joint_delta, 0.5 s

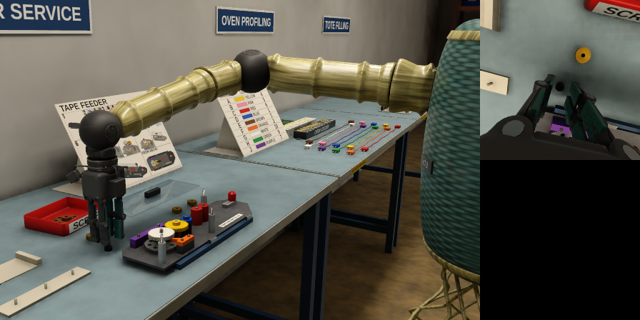R joints 94 23 74 78 98 78 -100, 870 -44 43, -1 0 -100, -46 -89 1, 30. Torso joints 619. Base. Camera 550 985 488, 3 -97 -25, -100 -3 2

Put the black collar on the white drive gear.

R496500497501495493502500 B500500500
